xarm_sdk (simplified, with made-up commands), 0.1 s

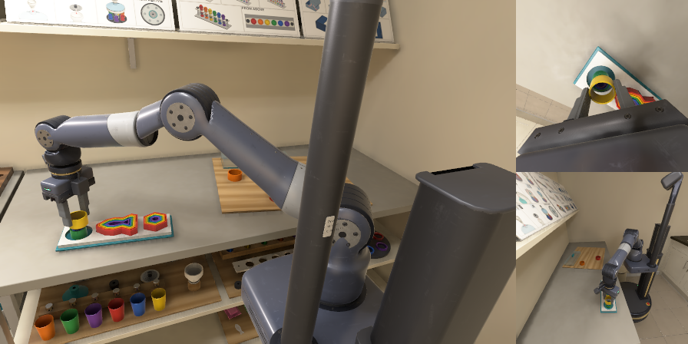R 441 523 69, 0 0 -100, 75 -66 0, 45. Base. Camera -360 388 558, 82 -37 -44, -38 -92 7
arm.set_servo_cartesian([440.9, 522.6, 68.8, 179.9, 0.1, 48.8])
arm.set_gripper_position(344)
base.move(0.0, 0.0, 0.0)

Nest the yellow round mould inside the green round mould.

arm.set_servo_cartesian([441.1, 525.4, 63.9, 180.1, -0.2, 48.9])
arm.set_gripper_position(268)
base.move(0.0, -0.1, 0.0)
